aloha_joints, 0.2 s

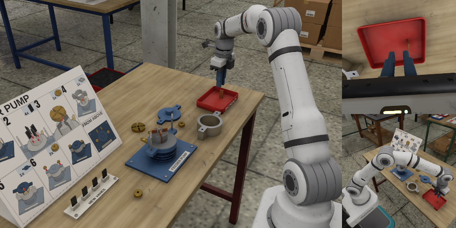R joints 51 38 77 0 65 -40, 456 -487 89, 0 0 -100, -19 -98 0, 16. Torso joints 414. Camera 113 694 725, 36 -76 -55, -90 -44 0
[0.889, 0.663, 1.349, 0.001, 1.129, -0.694, 0.14, 0.414]

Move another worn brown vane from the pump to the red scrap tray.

[0.815, 0.542, 1.492, 0.001, 1.107, -0.524, 0.14, 0.414]
